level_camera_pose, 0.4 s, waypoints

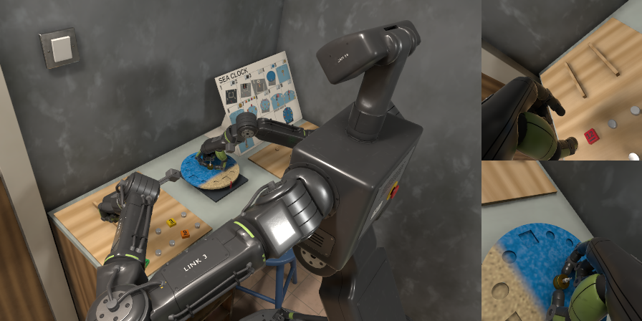R -24 830 1024, 1 100 1, -96 1 29, 12, tips 18 28 107, 18 66 108, 6 45 65, -10 43 58, -22 42 52. L -222 747 674, 0 100 1, 74 0 -68, 21, tips 15 -22 125, 15 -71 126, 7 -44 74, -10 -40 66, -22 -39 59. Base. Camera 864, 6 61 79, 100 -9 0
R494707506501600501404501529012t500500500i500500500m500500500r500500500l500500500 L445687418500600501574500432021t500500500i500500500m500500500r500500500l500500500 B500500500

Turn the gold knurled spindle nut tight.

R493707506500600500415500448012m500499508r500498506l501498504 L444687418500600501574500432019t500501500
